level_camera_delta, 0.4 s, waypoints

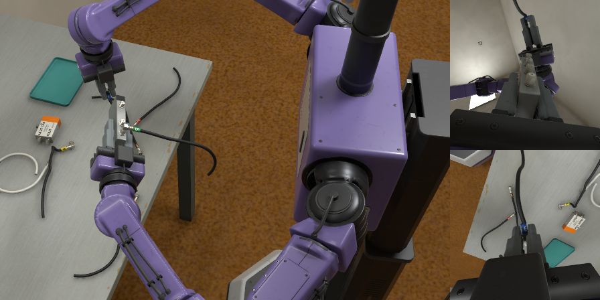R -235 1019 989, 3 100 7, -91 6 -40, 11. L -183 940 805, -12 -1 99, -90 -42 -11, 24. Camera 2049, 3 78 63, 100 -4 0

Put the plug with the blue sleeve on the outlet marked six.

R505405500502421490489 L507499523501526559476
